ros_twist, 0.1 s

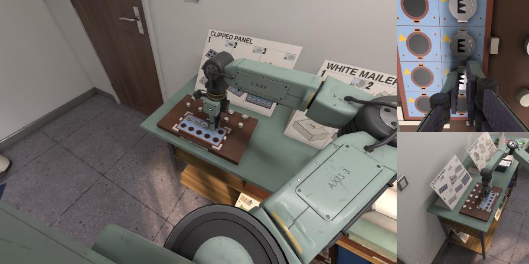R 647 121 54, 1 0 -100, 99 -16 1, 8. Base. Camera 226 27 518, 60 23 -76, 35 -94 0

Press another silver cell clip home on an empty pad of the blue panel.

twist: {linear: {x: 0.018, y: 0.007, z: 0.100}, angular: {x: -0.02, y: 0.03, z: 0.00}}
gripper: {position: 0.034}
cmd_vel: {linear: {x: 0.000, y: 0.000}, angular: {z: 0.00}}
